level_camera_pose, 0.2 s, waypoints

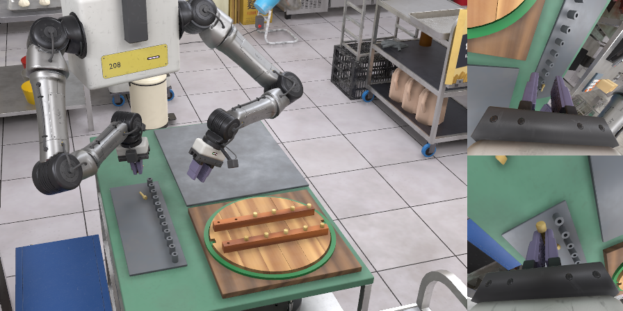R -294 1062 1711, 13 99 9, 99 -13 1, 6. L -95 994 1568, -45 85 -28, -72 -53 -45, 24. Base. Camera 1982, 1 51 86, 100 -1 0
R427766678513599509599487501006 L476749642455585472428447455024 B500500500

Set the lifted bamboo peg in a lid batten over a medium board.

R437763666530593520591478466000 L468748647447578467433437459024
